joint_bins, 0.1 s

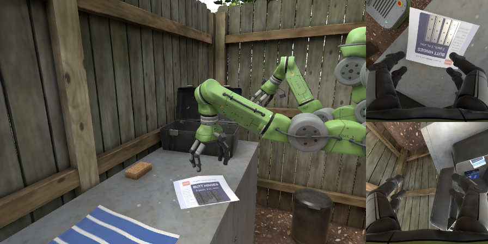R joints 25 -27 85 91 119 150 24, 464 -372 233, 52 -23 -82, 36 93 -3, 99, tips 18 -58 147, 18 58 147, -18 58 147, -18 -58 146. L joints 2 -1 82 36 115 157 -19, 541 201 100, 0 -5 -100, 65 76 -3, 91, tips 18 53 147, 18 -53 147, -18 -53 147, -18 53 147. Torso joints 702. Camera 292 887 427, 45 -86 -23, -89 -45 -3

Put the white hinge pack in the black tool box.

128 128 128 128 128 128 128 201 128 128 128 128 128 128 128 128 128 128 128 128 136 124 130 127 131 121 112 184 128 128 128 128 128 128 128 128 128 128 128 128 128
